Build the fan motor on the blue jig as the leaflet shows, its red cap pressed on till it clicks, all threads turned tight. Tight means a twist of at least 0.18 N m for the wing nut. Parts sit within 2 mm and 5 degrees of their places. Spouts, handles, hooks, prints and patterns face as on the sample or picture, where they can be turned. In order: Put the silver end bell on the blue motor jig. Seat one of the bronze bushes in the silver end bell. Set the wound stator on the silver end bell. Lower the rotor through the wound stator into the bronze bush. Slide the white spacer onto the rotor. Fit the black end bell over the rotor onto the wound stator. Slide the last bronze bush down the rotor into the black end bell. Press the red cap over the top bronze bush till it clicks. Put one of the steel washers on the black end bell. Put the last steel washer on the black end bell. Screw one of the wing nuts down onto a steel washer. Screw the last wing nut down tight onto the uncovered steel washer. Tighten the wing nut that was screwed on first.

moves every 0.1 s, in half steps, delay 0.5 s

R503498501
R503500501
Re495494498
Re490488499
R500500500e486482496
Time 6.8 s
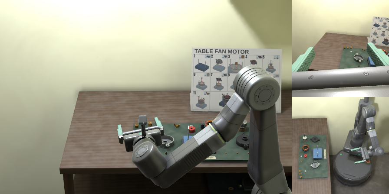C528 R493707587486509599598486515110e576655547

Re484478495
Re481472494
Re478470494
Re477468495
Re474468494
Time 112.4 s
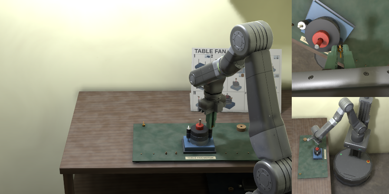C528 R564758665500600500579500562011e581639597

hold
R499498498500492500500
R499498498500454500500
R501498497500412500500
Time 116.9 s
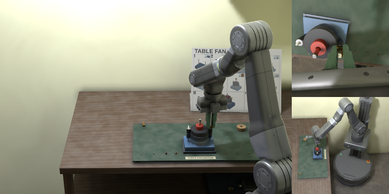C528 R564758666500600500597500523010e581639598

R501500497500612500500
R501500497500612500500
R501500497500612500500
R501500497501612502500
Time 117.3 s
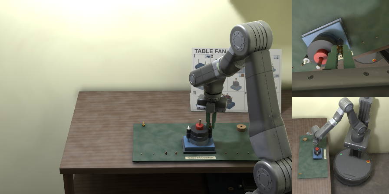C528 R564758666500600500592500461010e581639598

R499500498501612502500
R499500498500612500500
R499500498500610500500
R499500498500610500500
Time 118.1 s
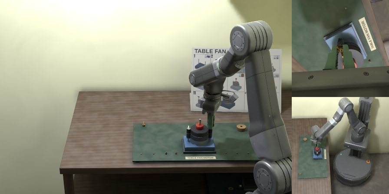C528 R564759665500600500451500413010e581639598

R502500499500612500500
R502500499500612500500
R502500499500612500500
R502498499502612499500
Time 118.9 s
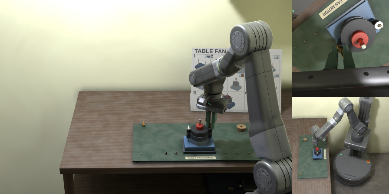C528 R564759665500600500418500557010e581639598

R502498499500610500500
R501498497500610500500
R501498497500604500500
R501498497500566500500
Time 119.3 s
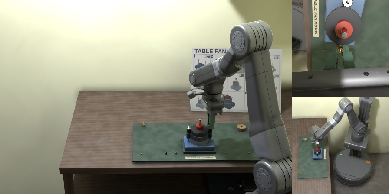C528 R564759665500600500487500599010e581639598

R501498497500524500500
hold
hold
R501498497500500500521
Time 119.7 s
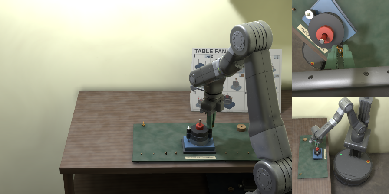C528 R564759665500600500564500577010e581639598

hold
hold
hold
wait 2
R501500497500492500500
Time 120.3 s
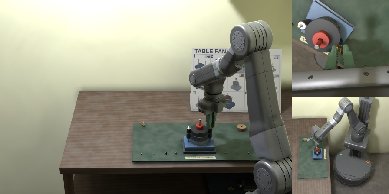C528 R564759665500600500578500563010e581639598

R501500497500454500500
R501498497500412500500
R501498497500392500500
R501498497500388500500
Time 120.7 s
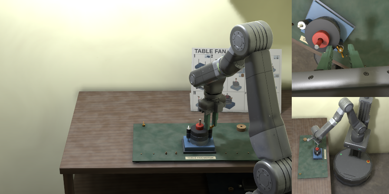C528 R564759665500600500578500563031e581639598

R499498498500388500500
R499498498500388500500
R501500497500388500500
R501500497500388500500
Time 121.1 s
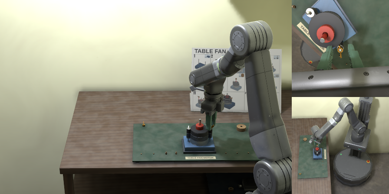C528 R564759665500600500544500590031e581639598

R501498497500390500500
R501498497500390500500
R501498497500388500500
R501498497500388500500
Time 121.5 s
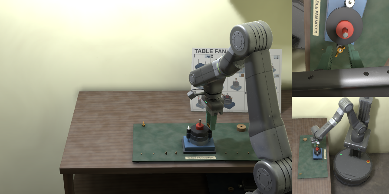C528 R564759666500600500462500593031e581639598

R499498498500388500500
R499498498500388500500
R501498497500388500500
R501498497500388500500
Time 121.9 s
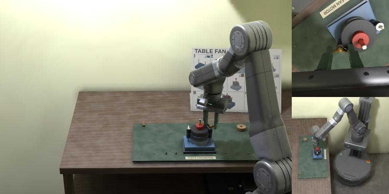C528 R564759665500600500406500535031e581639598

R501500497500388500500
R501500497500388500500
R501498497500388500500
R501498497500388500500
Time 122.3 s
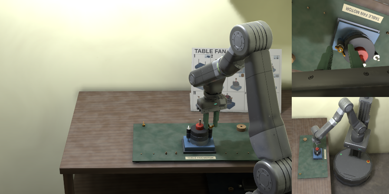C528 R564759666500600500412500453031e581639598

R501498497500388500500
R499498498500390500500
R499498498501390502500
R501500497501388502500
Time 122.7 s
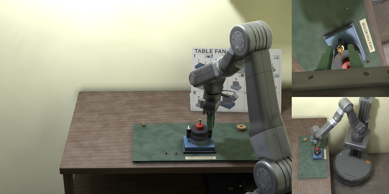C528 R564759665500600500476500403031e581639598

R501498497502388499500
R501498497502388499500
R501498497500388500500
R501500497500396500469
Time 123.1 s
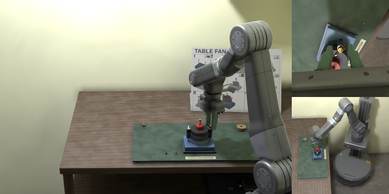C528 R564759666500600500555500417031e581639598

R499500498500434500500
R501498497500484500500
R501498497500544500500
R501498497500588500500
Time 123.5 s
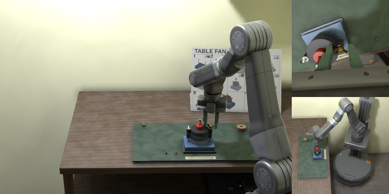C528 R564759665500600500599500485031e581639598

R501498497500608500500
R501498497500612500500
R501498497500612500500
R501498497500612500500
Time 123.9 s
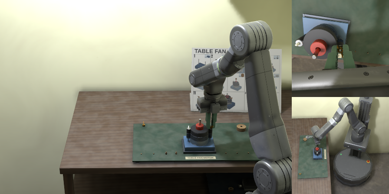C528 R564759665500600500598500519010e581639598

R501498497500612500500
R501498497500612500500
R501498497500612500500
R501498497500612500500
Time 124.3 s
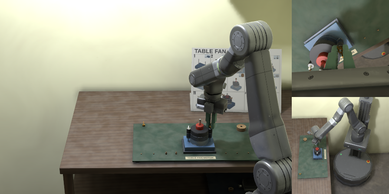C528 R564759665500600500582500443010e581639598

R501498497500612500500
R501498497500612500500
R499498498500612500500
R499498498500612500500
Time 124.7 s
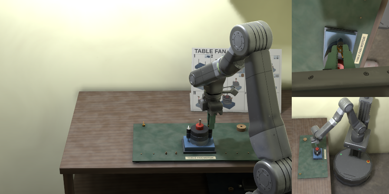C528 R564759665500600500523500403010e581639598

R499498498500612500500
R501498497500612500500
R502498499500612500500
R502498499500612500500
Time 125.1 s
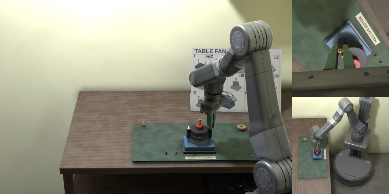C528 R564759665500600500435500424010e581639598

R502498499500612500500
R502498499500612500500
R501498497500612500500
R501498497500612500500
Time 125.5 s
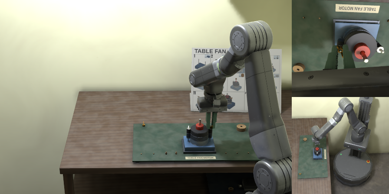C528 R564759665500600500400500497010e581639598

R501498497500612500500
R502498499500612500500
R502498499500612500500
R501496497500612500500
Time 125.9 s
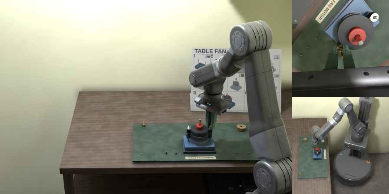C528 R564759665500600500431500573010e581639598

R501496497500612500500
R501496497500604500500
R501496497500564500500
R501496497500524500500
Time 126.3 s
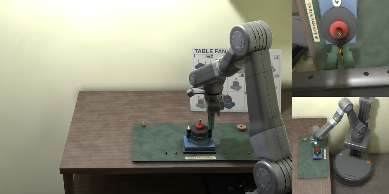C528 R564759665500600500508500600010e581639598

hold
hold
hold
hold
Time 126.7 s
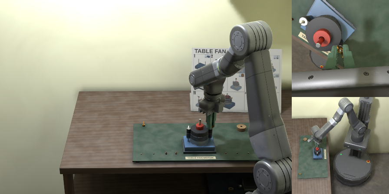C528 R564759665500600500571500571010e581639598

hold
hold
hold
R501496497500500500521
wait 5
R501498497500474500500
R501498497500430500500
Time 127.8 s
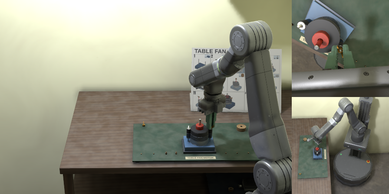C528 R564759665500600500578500563010e581639598

R501498497500400500500
R501500497500390500500
R501500497500388500500
R501498497500388500500
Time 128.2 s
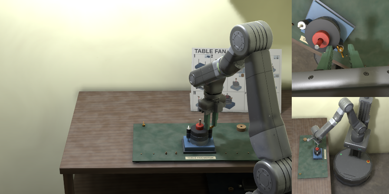C528 R564759665500600500578500563031e581639598

R501498497500388500500
R499498498500388500500
R499498498500388500500
R501498497500388500500
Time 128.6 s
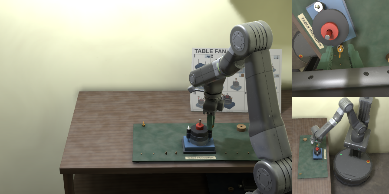C528 R564759665500600500524500597031e581639598

R501498497500388500500
R501498497500388500500
R501498497500390500500
R501500497500390500500
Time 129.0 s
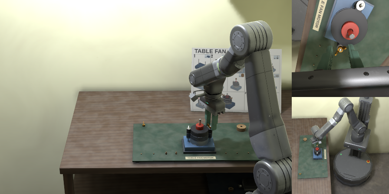C528 R564759665500600500444500583031e581639598

R501500497500388500500
R501498497500388500500
R499498498500388500500
R499498498500388500500
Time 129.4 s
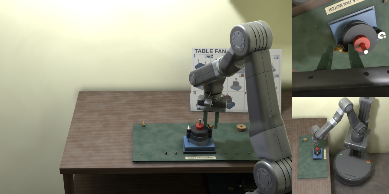C528 R564758665500600500401500514031e581639598

R501498497500388500500
R501498497500388500500
R501498497502388499500
R501500497502388499500
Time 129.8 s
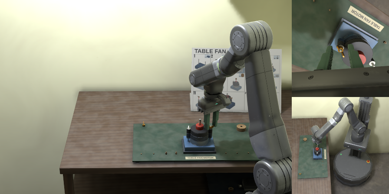C528 R565759665500600500423500436031e581639598

R500498496500388500500
R499498498500388500500
R499498498500390500500
R501500497500390500500
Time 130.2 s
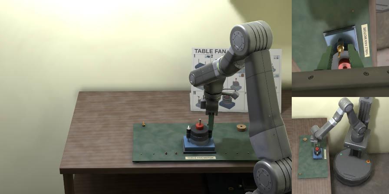C528 R564758665500600500496500400031e581639598

R501498497500388500500
R501498497500388500500
R501498497500412500500
R501500497500458500500
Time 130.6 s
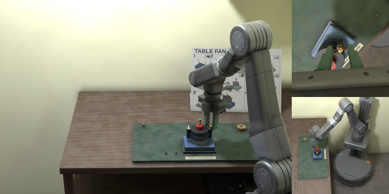C528 R564758665500600500572500430031e581639598

hold
hold
R501498497500500500469
hold
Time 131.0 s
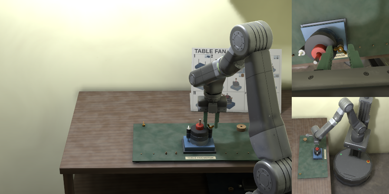C528 R564758665500600500600500506031e581639598

hold
hold
hold
hold
R501498497500524500500
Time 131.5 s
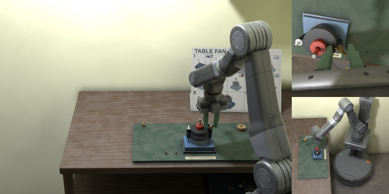C528 R564759665500600500597500525031e581639598

R501498497500570500500
R501498497500602500500
R501498497500610500500
R501498497500610500500
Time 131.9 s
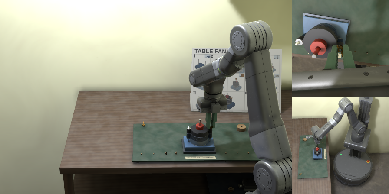C528 R564759665500600500597500525010e581639598

R501498497502612499500
R501498497502612499500
R501498497500612500500
R501498497500612500500
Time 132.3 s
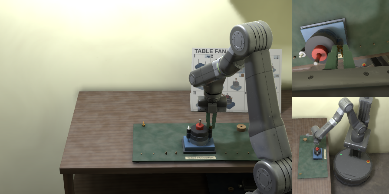C528 R564759665500600500598500481010e581639598

R501498497500612500500
R501498497500612500500
R501498497500612500500
R501498497500612500500
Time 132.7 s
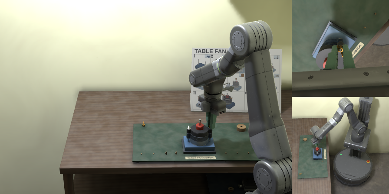C528 R564759665500600500561500420010e581639598

R501498497500612500500
R501498497500612500500
R501498497500612500500
R501498497500612500500
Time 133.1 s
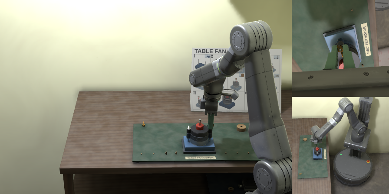C528 R564759665500600500471500404010e581639598

R501498497500612500500
R501498497500612500500
R501498497500612500500
R501498497500612500500
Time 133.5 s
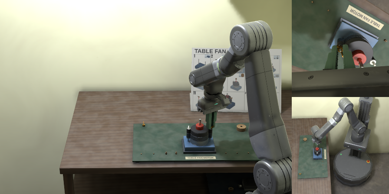C528 R564759665500600500410500457010e581639598

R501498497500612500500
R501498497500612500500
R501498497500612500500
R501498497500612500500
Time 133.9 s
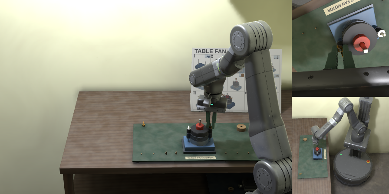C528 R564759665500600500408500538010e581639598

R501496497500612500500
R501496497500612500500
R501496497500612500500
R501496497500586500500
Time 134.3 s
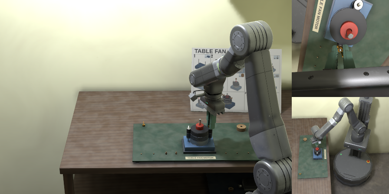C528 R564759665500600500467500594010e581639598

R501496497500542500500
hold
hold
R501496497500500500510
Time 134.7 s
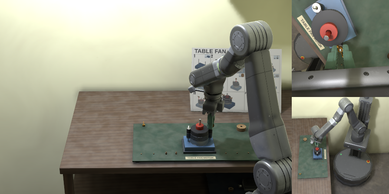C528 R564759665500600500548500588010e581639598

R501496497500500500509
hold
hold
hold
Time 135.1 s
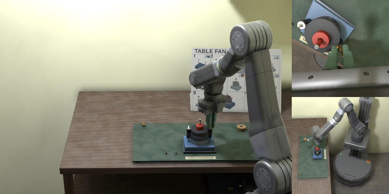C528 R564759665500600500578500563010e581639598

hold
R499498498
R499482498
R499462498500498500500
R492444502500490500500
R481436511500478500500
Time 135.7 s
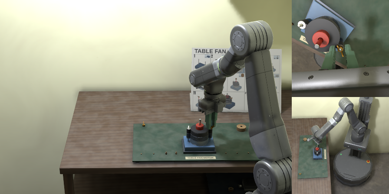C528 R564758665500600500578500563019e581639597

R467446518500464500500
R455462527500454500503
R447480532500446500500
R443494533500438500500
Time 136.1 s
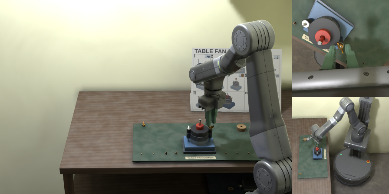C528 R564753665500600500577500564019e582637596

R440502535500436500500
R440508535500436500500
R441514534501436502500
R443518533501436502500
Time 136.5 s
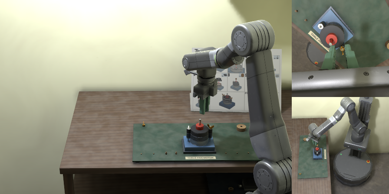C528 R556743671500600500555500583019e581637594

R446520534500436500500
R445522533500436500503
R445526533501436502500
R445526533501436502504
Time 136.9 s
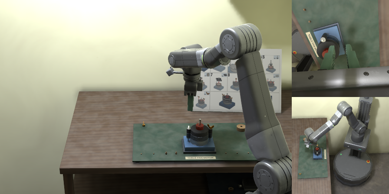C528 R543744679500600500510500599022e574642601

R447528532500436500500
R448530531500436500500
R449532532501438502500
R449532532501438502500
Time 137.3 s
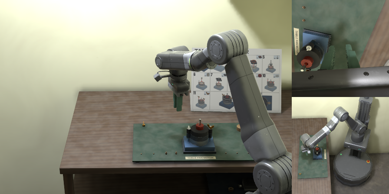C528 R531749686500600500463501593022e565650609

R448532531501436502500
R450534530500436500500
R450538530500438500500
R450542530501440502500
